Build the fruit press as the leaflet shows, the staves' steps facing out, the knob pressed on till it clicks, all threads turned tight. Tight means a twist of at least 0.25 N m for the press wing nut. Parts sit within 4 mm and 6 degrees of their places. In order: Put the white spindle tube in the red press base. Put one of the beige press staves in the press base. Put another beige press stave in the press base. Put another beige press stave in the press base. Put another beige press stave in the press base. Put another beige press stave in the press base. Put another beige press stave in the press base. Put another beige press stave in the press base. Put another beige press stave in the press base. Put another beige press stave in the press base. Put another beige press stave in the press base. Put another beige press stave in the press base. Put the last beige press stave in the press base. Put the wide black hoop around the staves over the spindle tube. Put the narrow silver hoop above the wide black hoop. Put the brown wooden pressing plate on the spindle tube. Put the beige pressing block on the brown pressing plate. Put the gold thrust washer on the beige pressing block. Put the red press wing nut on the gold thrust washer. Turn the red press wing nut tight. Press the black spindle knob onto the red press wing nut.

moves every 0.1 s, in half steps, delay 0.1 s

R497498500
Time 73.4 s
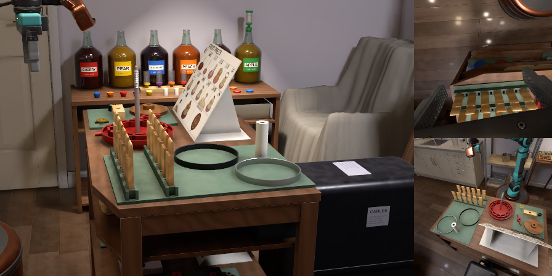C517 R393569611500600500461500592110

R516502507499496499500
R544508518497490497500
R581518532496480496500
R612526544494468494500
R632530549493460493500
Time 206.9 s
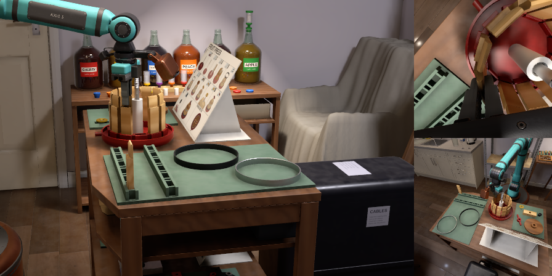C517 R438615699500600500529500596007

hold
hold
R497500500500500500513
hold
hold
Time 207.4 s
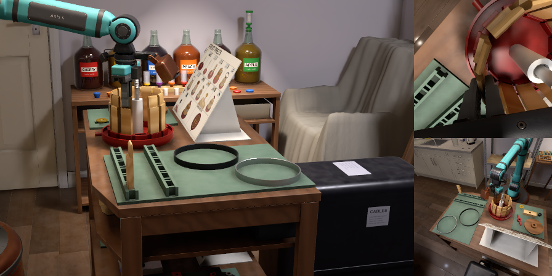C517 R438616699500600500529501596020

hold
R499496501
R497478503
R497456503
R497426500500502500500
R499408496500504500500
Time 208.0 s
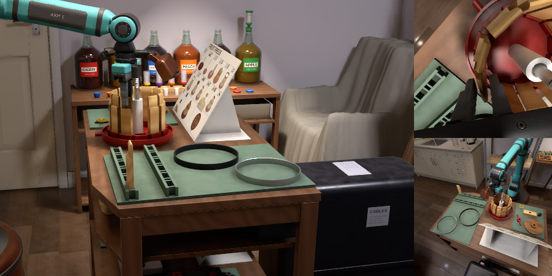C517 R438612699500600499529501596020

R503402477500510500500
R506408455500514500500
R510434419500522500500
R514464387500528500506
R518490363500534500500
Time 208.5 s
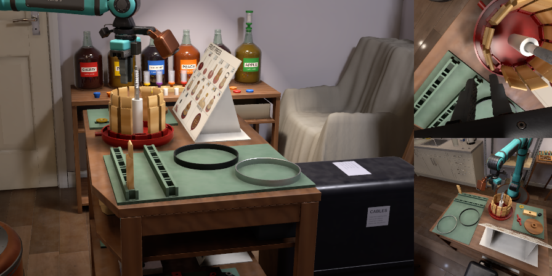C517 R440594690500600500538500592020

R521502351500538500500
R523508347499542499500
R521510346499546499500
R521512346497548500500
R521510346497548500500
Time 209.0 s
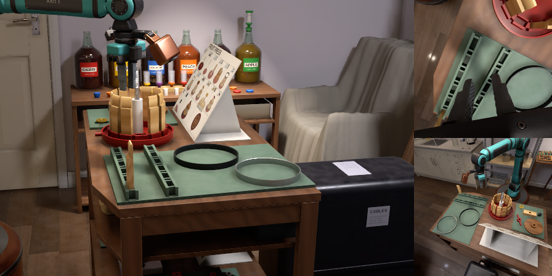C517 R445595658500600501564500577026

R521512346497548500500
R521510346499548499500
R521510346499546499500
R523512344500544500500
R521512346499538501500
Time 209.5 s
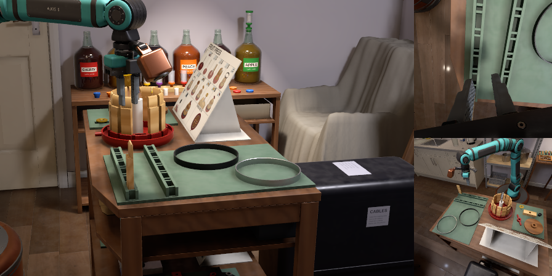C517 R450598625500600500587500550026

R520512350499534501500
R515522374497528500500
R513536405499522499500
R507548445499514499500
R501552473
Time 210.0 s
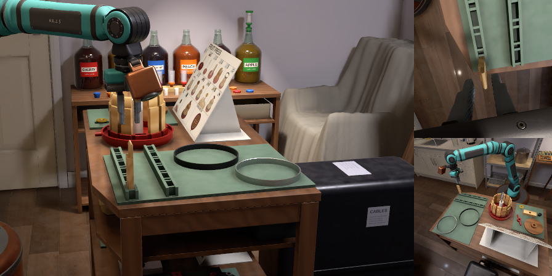C517 R454603597500600500596500529026

R500538492497504500500
hold
R497504500
R497498500500500500500
hold
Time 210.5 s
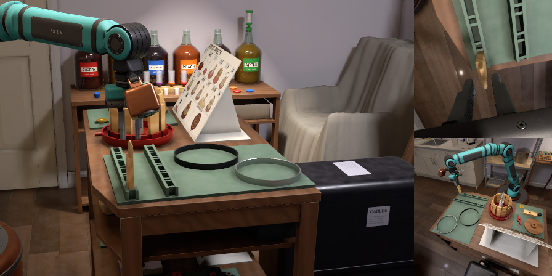C517 R454610595500600499596500526026

hold
R497510500
R496522501
R497536500
R497540500
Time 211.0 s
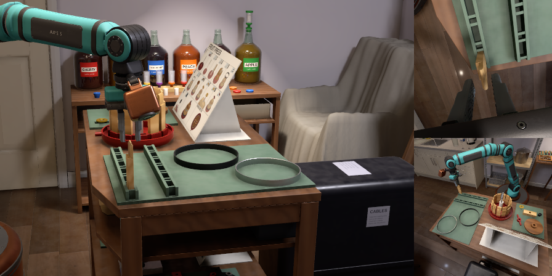C517 R454612595500600500596500526026

R497536500
R496528501501500499474
hold
hold
R499500501
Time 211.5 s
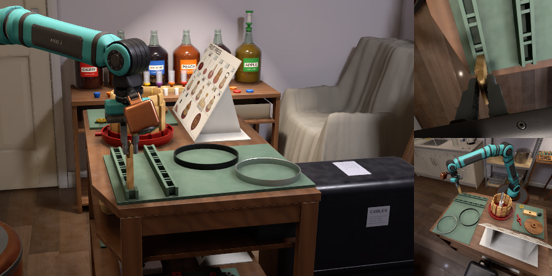C517 R454619595500600500596500526007

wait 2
R497496500
R497478500
R499456501
R497428506500498500500
R496418513500494500500
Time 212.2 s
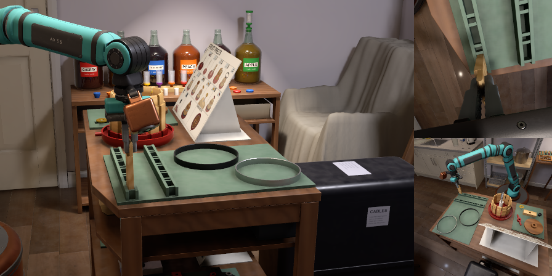C517 R454615595500600500596500526007

R496428535500486500500
R496446561501478499500
R496466598501466499500
R493480623503456497500
R492488641504446496500
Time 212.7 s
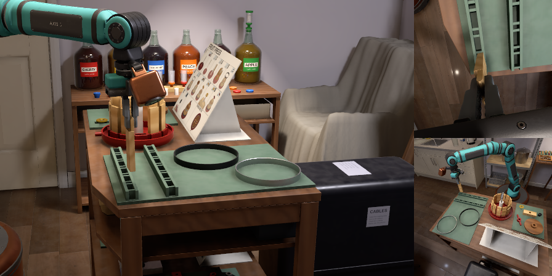C517 R454603607500600501591499541007

R490490648506438497500
R492490650507432496500
R492490650507428496500
R492488650508426497500
R492488650507426499500
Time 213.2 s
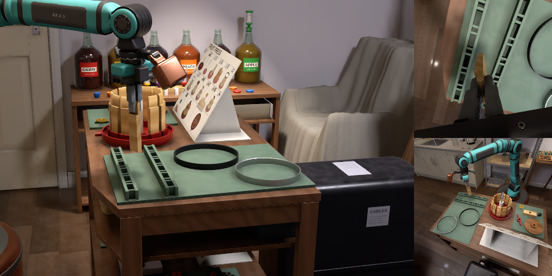C517 R453602638501600505562495578007

R492490650508426500500
R490490651508426500500
R489488650508430500500
R490490648507434501500
R492490644507442501500
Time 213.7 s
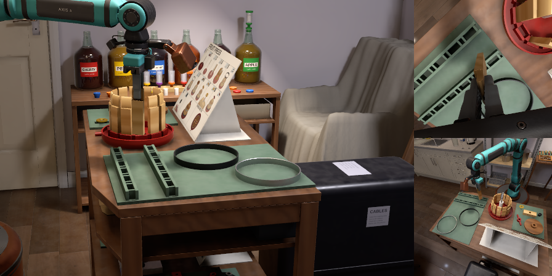C517 R451600670497600509512491599007

R490494637506448503500
R492508610504460501500
R494528579504470501500
R496542544503482500500
R497546520
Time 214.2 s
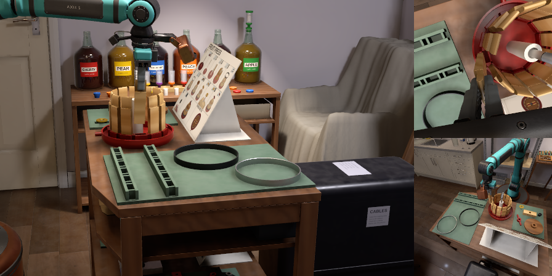C517 R450602694492599510480488597007

R497532508
hold
hold
hold
hold
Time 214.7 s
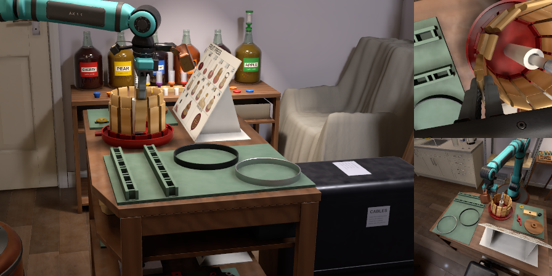C517 R450608695492599511478488597007

R497500500
R499504501
R500508503
R500510503
R500508503500498500500
R499506501
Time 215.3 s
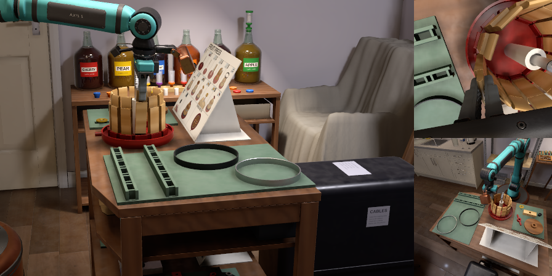C517 R451610696492599511478488597007

R500502500
R501500499
R503498497
R501500499
R497500503497500497500
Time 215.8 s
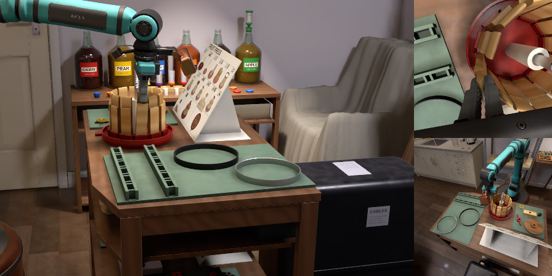C517 R451611695492599511477488597007

R494502506494502494500
R493504510493502493500
R492504508493500493500
R492506508493500496500
R492506508493500496500
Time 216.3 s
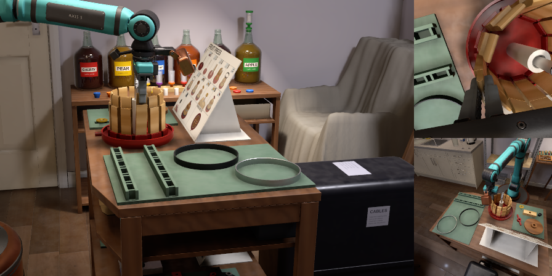C517 R450612697495600506477493597007

R492506508493500496500
R492504508493500493500
R492506508494500494500
R493508507494500494500
R494510506
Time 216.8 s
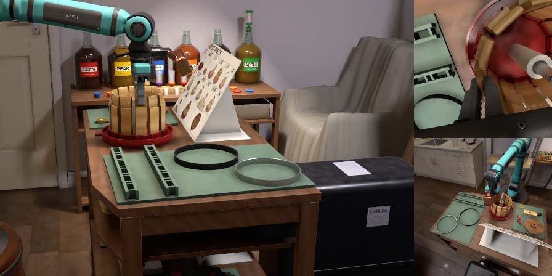C517 R449614698499600501477499597007

R496510504
R496508501
R496504501500500500500
hold
hold
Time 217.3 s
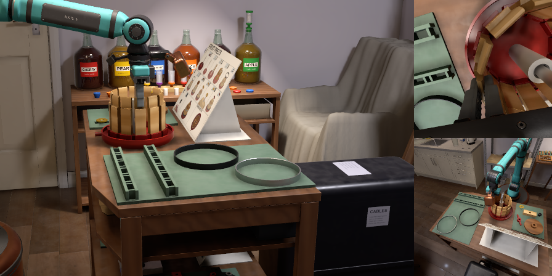C517 R449616698500600500477500597007

R499500501499500501513
hold
hold
hold
R496492501
R496472501
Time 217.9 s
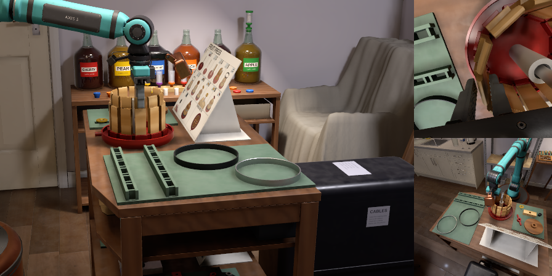C517 R449616698499600500477500597020

R499450501
R500428500
R506422497
R518442490500498500500
R540474480500496500504
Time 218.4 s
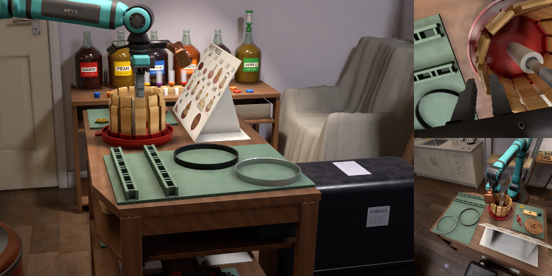C517 R449604698500600500477500597020

R569514467500494500500
R595542456500492500500
R613562452500488500500
R622568455500486500500
R623568465500486500500
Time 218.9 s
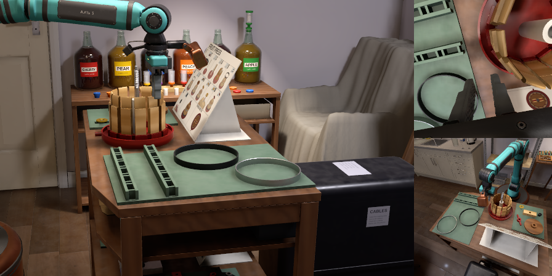C517 R467610690499600500471500596024

R616564477500488497500
R596560494500490497500
R571560508500492497500
R544574513499492499500
R524590510500494500500
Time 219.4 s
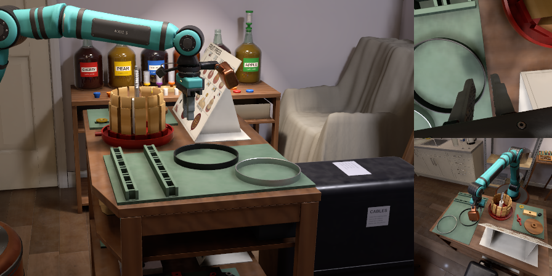C517 R489624687500600500463500593024

R510586504500496500500
R501566501
R496536501
hold
hold
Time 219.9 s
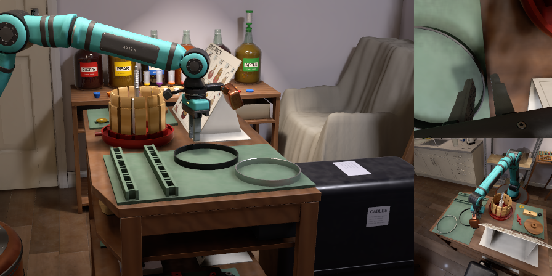C517 R491639688499600500461500592024

hold
hold
R499506499500498497500
R499516499
R499520499
R497520500
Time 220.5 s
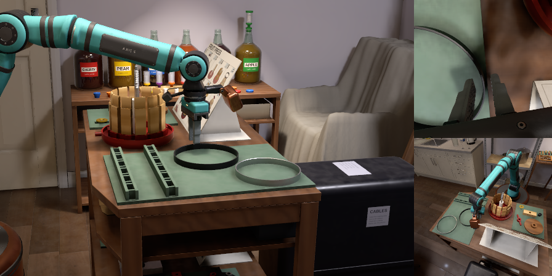C517 R491642688500600500460500592024

R497512500
hold
hold
R499498501500500500476
hold
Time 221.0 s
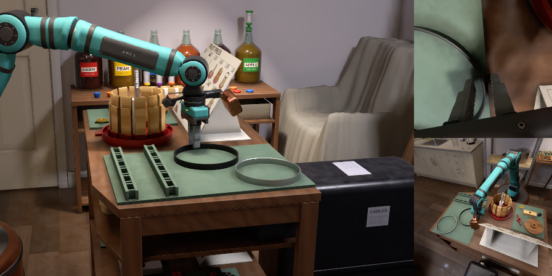C517 R491644688501600500460500592024

hold
hold
hold
hold
R496466501
R496432501500498500500
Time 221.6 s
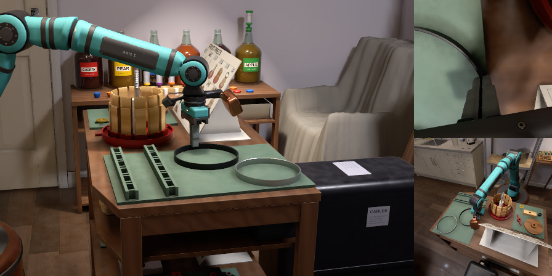C517 R491644688500600500461500592002

R497390500499496499500
R497362500499494499500
R493348504499492499500
R484344510499490499500
R466352523497488497500
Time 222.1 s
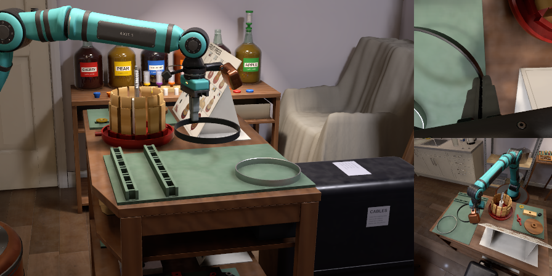C517 R490617688500600501456500590002

R446364537496488499500
R425386555497488500500
R407404568497488500500
R394426578499486499500
R386440584497486497500
